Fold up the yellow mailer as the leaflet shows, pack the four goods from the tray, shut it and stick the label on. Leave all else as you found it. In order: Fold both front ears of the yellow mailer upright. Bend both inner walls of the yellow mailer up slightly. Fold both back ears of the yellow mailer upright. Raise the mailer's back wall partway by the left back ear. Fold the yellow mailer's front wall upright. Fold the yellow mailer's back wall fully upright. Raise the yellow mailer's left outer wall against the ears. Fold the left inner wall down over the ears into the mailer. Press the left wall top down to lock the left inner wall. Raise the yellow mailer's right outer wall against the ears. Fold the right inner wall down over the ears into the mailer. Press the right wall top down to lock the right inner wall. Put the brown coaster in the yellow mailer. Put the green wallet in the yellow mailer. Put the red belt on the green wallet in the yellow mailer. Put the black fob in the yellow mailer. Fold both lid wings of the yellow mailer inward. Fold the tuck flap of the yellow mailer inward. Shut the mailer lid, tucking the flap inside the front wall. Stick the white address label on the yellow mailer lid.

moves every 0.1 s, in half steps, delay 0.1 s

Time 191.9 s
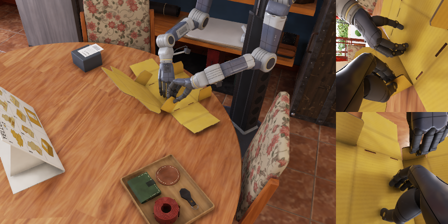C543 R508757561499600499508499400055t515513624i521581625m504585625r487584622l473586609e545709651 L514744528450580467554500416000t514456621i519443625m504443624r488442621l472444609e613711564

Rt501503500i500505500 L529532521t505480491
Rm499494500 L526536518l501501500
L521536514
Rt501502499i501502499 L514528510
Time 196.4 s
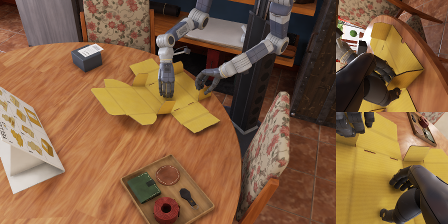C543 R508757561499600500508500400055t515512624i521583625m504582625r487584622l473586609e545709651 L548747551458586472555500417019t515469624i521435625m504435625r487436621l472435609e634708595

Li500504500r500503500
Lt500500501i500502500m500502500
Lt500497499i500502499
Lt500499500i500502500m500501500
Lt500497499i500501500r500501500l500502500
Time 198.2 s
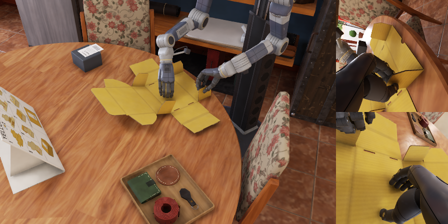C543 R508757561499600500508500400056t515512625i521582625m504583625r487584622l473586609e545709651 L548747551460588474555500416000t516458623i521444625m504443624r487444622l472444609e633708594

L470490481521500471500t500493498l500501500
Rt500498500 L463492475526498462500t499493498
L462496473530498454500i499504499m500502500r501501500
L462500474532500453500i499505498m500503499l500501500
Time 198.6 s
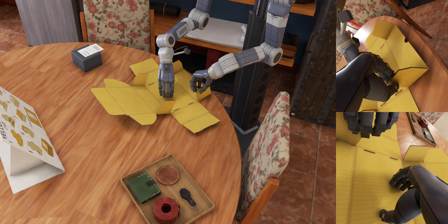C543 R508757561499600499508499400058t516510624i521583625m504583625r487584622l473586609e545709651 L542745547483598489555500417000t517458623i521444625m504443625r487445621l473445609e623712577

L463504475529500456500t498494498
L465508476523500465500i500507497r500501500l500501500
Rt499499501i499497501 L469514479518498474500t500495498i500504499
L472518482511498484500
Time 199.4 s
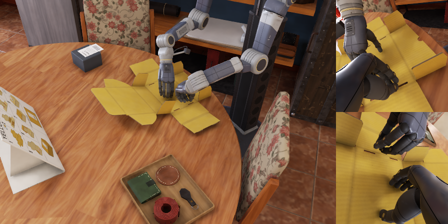C543 R508757561499600499508499400058t515510625i521582626m504584626r487584622l473586609e545709651 L531752540517598511555500417000t515458624i521446626m504447625r488449622l472447609e598704549

Ri500498500m500502501 L495510496t501493498i499505498m500501500
L498504499t501490497i499506498m500502499
Ri500498499m500501501 Lt500496499i500504499m500501499
R500500500500500500500t498500500
Lt501497499
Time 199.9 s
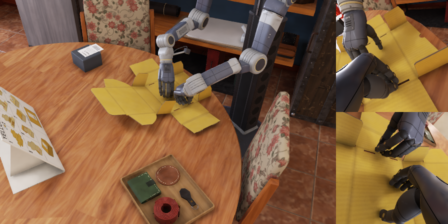C543 R508757561499600499508499400058t515510625i521582626m504584626r487584622l473586609e545709651 L530754539517598511555500417000t515456624i521447626m504448625r488449622l472447609e597703548

Rt499501500i500501500
Rt501501500i500502501m500499500
hold
Ri500501500m500499499
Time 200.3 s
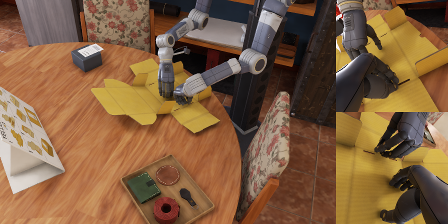C543 R508757561500600499508499400057t514510625i521581625m504584626r487584622l473586609e545709651 L530754539517598511555500417000t515456624i522447626m504448625r488449622l472447609e597704548

R502510509502500499500m500498499
R502520513506500500500 L501498502
R502522513506500500500
R502522513 L501498502
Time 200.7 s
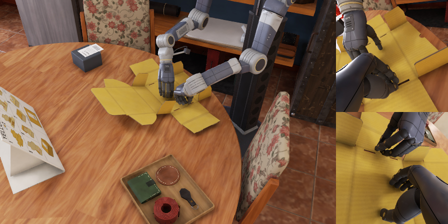C543 R508757561499600500508500400056t515512624i521583625m504584625r487584622l473586609e545709651 L530754539517598511555500417000t515457624i522447626m504448625r488449622l472447609e597703548

Rt500498500m500497500
Rt500497500
hold
Rt501496500
Rm500497500
Rt501495500
Ri500498501m500497501
hold
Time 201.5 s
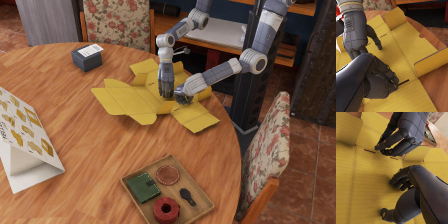C543 R508757561499600500508500400055t515513624i521584625m504583625r487584622l473586609e545709651 L530754539517598511555500417000t515457624i522447626m504448625r488449622l472447609e597704549

Rt500495501
Ri500497500 L499500502
L501498504499500502500
L507496506495500509500t500500499i499502499m500499500r500498500l500498500
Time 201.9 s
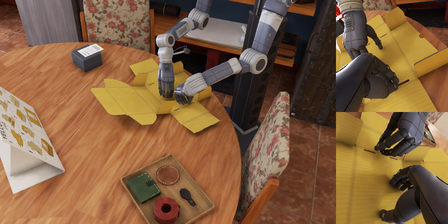C543 R508757561499600500508500400058t516510625i521583626m504583625r487584622l473586609e545709652 L530754539517598511555500417000t515457624i522447626m504448625r488449622l472447609e597704549

L512492510489500516500t500505500i499498500m500496501r500494500l500495500
Rt499499499 L517488513483500524500t500508500i500494500m500494500r500492500l500494500
L522488517479500531500i500495500m500495500l500494500
L524486517478500533500t500507500i500494500m500494500r500494500l500494500
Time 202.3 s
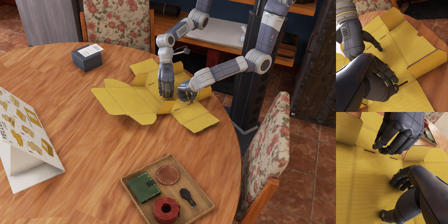C543 R508757561499600500508500400058t516509625i521583625m504582625r487584622l473586609e545709651 L533752541503600502555500417003t515462624i521444626m504444625r488443621l472442609e604708554

Rt499500500 L524486517478500533500t500505500i500496500m500495500r500495500l500495500
L522488517478500533500t500505500i500495500m500495500r500495500l500494500
Rt499501500i500497500 L523488515476500533500t500505500i500495500m500495500r500495500l500495500
Ri500496500 L523488515477500531500t500505500i500495500m500496500r500496500l500495500
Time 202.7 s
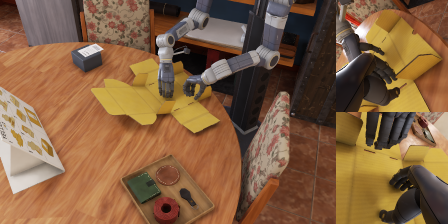C543 R508757561499600499508499400058t515509624i521583625m504583625r487584622l473586609e545709652 L537749544477596485555501417016t515469624i521438625m504438625r488437621l472435609e618712570

L526490518479500529500m500497500
Rt499502500 L531494523486502521500
L537498525492500512500t501499500i500501500m500501500r500501500l500501500
Rt499502501m499499501 L538500527496500505500
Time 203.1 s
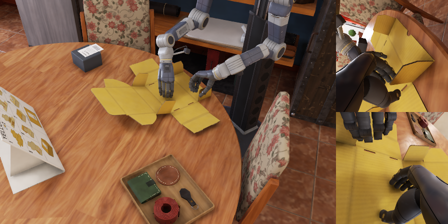C543 R508757561499600499508499400058t515509624i521584625m504583625r487584622l473586609e545709652 L543746547460588473555500416024t514472624i521434625m504434625r488434621l472431609e629711586

L535502524i500502500r500504500l500504500
Rt499503501 L520502516t501491498i500505498m500502499r500503500
Rt499502500i500496500 Lt500496500i500505500m500504500r500504500l500505500
L499500502r500503500
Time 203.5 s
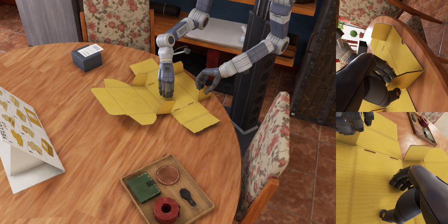C543 R508757562499600500508500400057t515511625i521582625m504583625r487584622l473586609e545709651 L549747551458587472555500417016t516467623i521438625m504436625r488437621l472435609e634708595

Lt499500501m500504501
Rt499502500m500498501 Lt500494499i500503499m500501500
Lt500501500i500501500m500501500
Lt500497499i500502499m500501499
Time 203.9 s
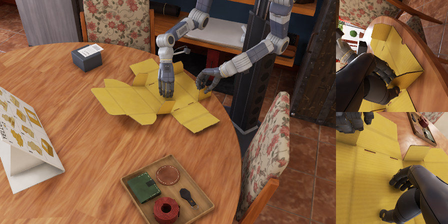C543 R508757562499600500508500400057t515510625i521582625m504583625r487584622l473586609e545709651 L549747551458587472555500417009t515464624i521441625m504440625r488440621l472438609e634708595

Ri501497500 Lt501493498i500505499m500503499r500502500l500501500
Rt499503499 Lt501485495i499508497m500505498
Lt500503501i500498501m500499501r500501500
Lt500500501i500501500m500499500r500505500l501505500
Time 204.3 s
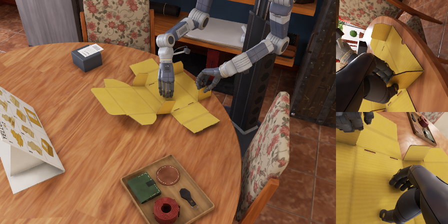C543 R508757562499600500508500400056t515511624i521582625m504583625r487584622l473586609e545709651 L549747551459587473555500417000t516459622i521445624m504443624r488441621l472439609e634708595

Rt500502500i500498500 Lt501495499i500504499m500501500
Lt501489496i500506498m500503499r500499500l500499500
Lt502484493i499508497m500505498r500502500l500503500
Rt500501501 Lt503477488i499513494m500506497r500505498
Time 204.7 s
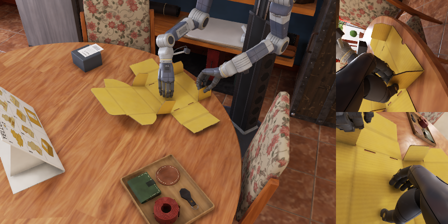C543 R508757562499600499508499400055t514512624i521582625m504583625r487584622l473586609e545709652 L549747551459587472555500417000t516459622i521445624m504444624r488443622l472441609e634708595

Lt503478489r500504498
L494496498502500499500i500514494m501506498r500504498
Rt501500500i500499500 L487492494506500493500m501506498l500501500
Rm500498500 L479490488511500482500
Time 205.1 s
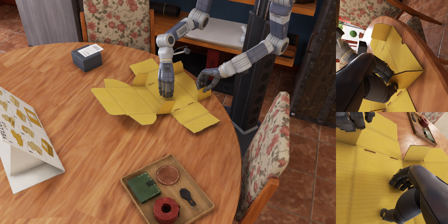C543 R508757562499600500508500400055t514512625i521582625m504583625r487584622l473586609e545709651 L548746551460588474555500416000t516458622i521445624m504444624r487444621l472445609e634708594

Rt501499500 L472490482518500472500
L465492476526498462500
Rt501498500 L462496474529498456500
Ri499499501m500497501 L460500472530500454500
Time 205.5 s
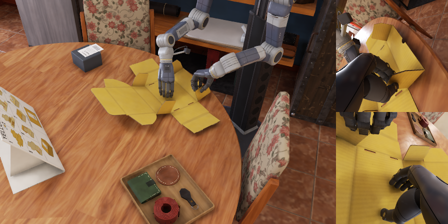C543 R508757562499600500508500400055t514513624i521582625m504584625r487584622l473586609e545709651 L543745548481598488555500416000t517458622i522446624m504445624r487444621l472446609e623712578

L460506472527500456500t501479490m500506497r501504498
Rt502497501 L460514474523498463500
Rt501498500m501497500 L463518477518498472500
L469524479511498482500
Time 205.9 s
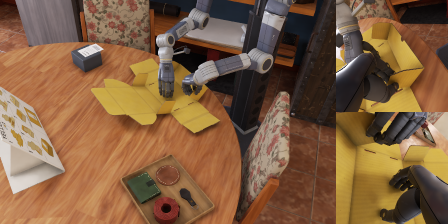C543 R508757562499600499508499400056t515512625i521582626m504583626r487584622l473586609e545709652 L537746544511599508555500416000t517457622i522446624m504444624r487445621l472446609e606708557

L474528480505498491500
Rt501498500i500501500 L477532485t500479490i497514494m501507496r500501500
L482534489
L490528493
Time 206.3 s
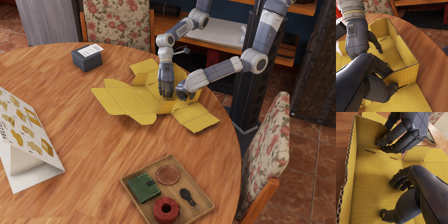C543 R508757562500600499508499400055t515511624i521582626m505581625r487584622l473586609e545709652 L531750540518598512555500417000t516457622i520445624m505444624r488447620l472446609e598704549

L495520496
Rm499500500
L500508500
L500506500
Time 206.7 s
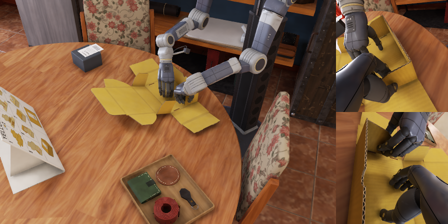C543 R508757562500600499508499400055t515511624i521582626m504581625r487584622l473586609e545709652 L530753539518598512555500417000t515457622i519445624m505444624r488447620l472446609e597703548

hold
R502518509t500499500i499499499r500499500l500499500 Lt502480491i501515494m500508496r500501500
R499506512506496502500
R496490515505490504500t500501500i500499500r500496500l500496500
R491464516504486507500t500513499i500494500m500495500
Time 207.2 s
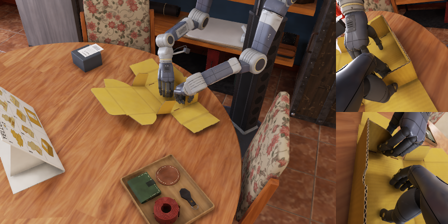C543 R508757562499600500509501400057t515511624i521582625m504583625r487583622l473585609e545709652 L530753539518598512555500417000t515457622i520445624m505444624r488448620l472446609e597703548

R485440516501482511500t501521497i500490499m500494499r500495500l500495500
R481438524501478513500t502529493i500485498m500491498
R475446530500474515500t500498501i500498501m500496501r500496500l500497500
R466456538501472519500t499489503i500502501m500498501r500497500l500497500
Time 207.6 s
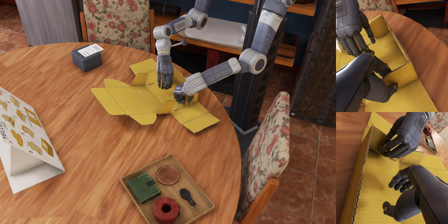C543 R504747567492600501522503403028t516531622i521572624m504576624r487578622l473579609e543709652 L530753539518598512555500417000t515457622i520445624m505444624r488448620l472446609e597704549

R462466545500470523500t498487504i500502501m500498501r500495500l500496500
R461480549500472529500t499500500m501500500l500496500
R465496550499476533500t500501500i501500500m500499500r500499500l499500500
R470510546494482536500t500504500i500499500m500499500r500497500l500497500
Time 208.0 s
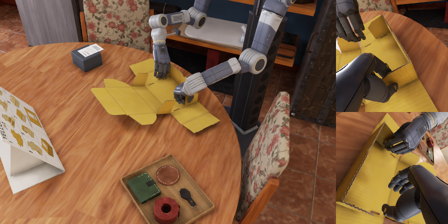C543 R495740576475597498542509409035t515522624i521572625m504573625r487573622l473575609e542709654 L530753539518598512555500417000t516457622i520445624m505444624r488448620l472446609e597703549

R477526535486488542500t501510498i500495499m500496499r500496500l500496500
R487544517476494547500t500501500i500496500m500495500
R495556503471498550500t500505499m500498500r500497500l500497500
R497558495473498544500t500496501i500502501r500499500l500499500
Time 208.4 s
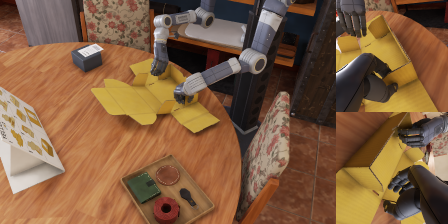C543 R489745582448584485547513413025t515529623i521569625m504570625r488569622l473572609e556712662 L530753539518598512555500417000t515457622i520445624m505444624r488448620l472446609e597704549

R498554493477500535500t500500501i500499500m500499500r500498500l500498500 Lt502481491m499509495r500501500
R495542495486500521500t501507498i500495499m500497499r500499500
R495530496493500509500t500499500i500499500m500500501r500498500l500498500
R497524497499500504500t500506499i500497500m500499500r500497500l500497500
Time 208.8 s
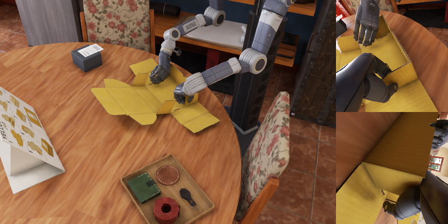C543 R487755580428564472544511411024t515529624i521568625m504569625r488567622l472569609e568712667 L530753539518598512555500417000t515458622i520445624m503444624r488449620l472446609e597703549

R498526499499500504500t500510497i500495499m500498499 Lt501487495i500510496m501505498r500501500
R500526500t501513496 Lt500497499i500502499m500501499r501500500
Rt499492502i500502501m500499501r500502500l500502500 Lt500501500i500499500m500499500r500499500l500499500
Rt499485504m500500501 Lt500502500i500498500m500497500r500497500l500497500
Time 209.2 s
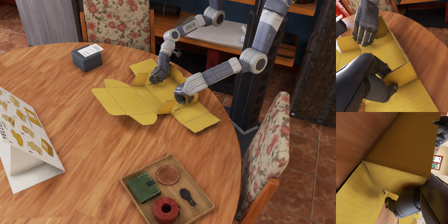C543 R487755580428565474542511410010t516539621i521562624m504567624r488565622l472567609e567712666 L530753539517598512555500417000t515458622i520445625m503444624r488449620l472446609e597703548

Rt499483504i500504501 Lt500503500i500497500m500497500r499495500l500496500
Rt500490502 Lt500506500i500496500m500495500r500493500l500494500
Lt500507501i500494500r500491501l500493500
Rt500498500 Lt500507502i501496501m501497501r500493501l500493500
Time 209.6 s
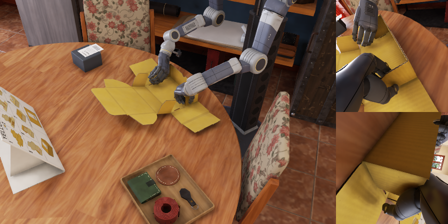C543 R487756581429565475542511410029t515522625i521566625m504567625r488567622l472569609e567712666 L530754539517598511555500417006t515462623i520441625m503440624r488444620l472442609e597703549

Rt500501499 L496496499t500505502i501497501m501498501r500494501l500494500
Rt500503499 L489486495t500504501m501498501
Rt501504499 L478476490499500502500t500503500i500498500m500497500r500497500l500497500
Rt501504500 L466470480496500505500t500503500r500498500
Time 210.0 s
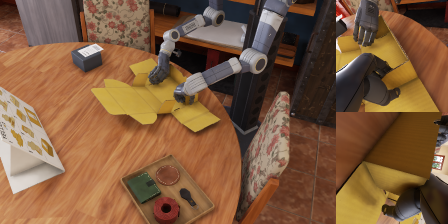C543 R487756581429565475542511410030t515521625i521566625m504567625r488567622l472569609e567712666 L530752538517598511555500417017t515469624i521437626m504437625r488436621l472434609e596703548

Rt500504500 L458468473493500510500t500503500i500497500m500497500r500497500l500498500
Rt500504500 L451468469490500514500
L451474469490500514500t500502500i500498500l500498500
L459482476493500510500
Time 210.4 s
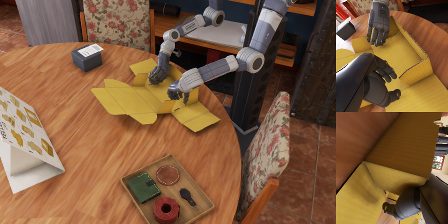C543 R487756581429565475542511410025t515526625i521566625m504567625r488567622l472569609e567712666 L521745533510599507555500417024t515472624i521434626m504433625r488433621l472432609e591699544

Rt500502500 L473488484496500507500
L485494494
hold
hold
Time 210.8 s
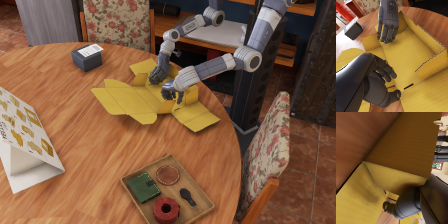C543 R487756581429565475542511410024t515527625i521566625m504567625r488567622l472569609e567712666 L515742529505600503555500417025t515473624i521433625m504433625r488433621l472430609e588696542

hold
hold
Rt500500499
L498502499
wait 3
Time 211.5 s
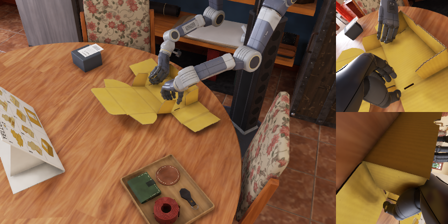C543 R487756581429565475542511410024t515527624i521566625m504567625r488567622l472569609e567712666 L515743529505600503555500417025t515473624i521433625m504433625r488433621l472430609e588696542

L489502495i500501500l500501500
L477502487t500499500r500502500l500502500
Rt500500501 L468502480t501494499i500503499m500501500
L467502478t500497500i500504500m500503500r500503500l500503500
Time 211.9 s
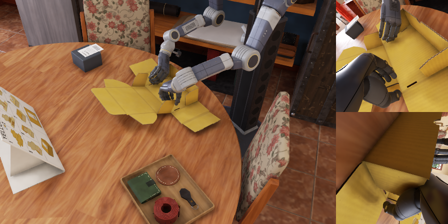C543 R487756581429565475542511410024t515527624i521566625m504567625r488567622l472569609e567712666 L512743527505600503555500417025t515473624i521434625m504433625r488434621l472432609e585694541

L475502485t501495499i500503500m500501500r500503500l500503500
L487500494t501487496i500507498m500504499r500505500l500505500
L496500499t500497500i500504500m500505500
hold
